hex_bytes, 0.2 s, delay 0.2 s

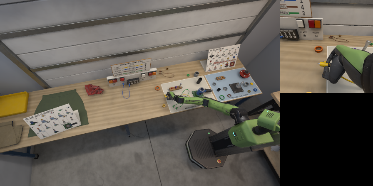R 308 1540 744, -52 86 2, 3 -1 100, 2, tips 17 34 106, 18 58 108, 6 45 63, -10 43 56. Base. Camera 1600, 0 89 46, 100 0 0

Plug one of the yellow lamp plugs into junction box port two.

8D883264678A87D8B6FFF7FC8337E180C7C97DC800800800800800800800800800
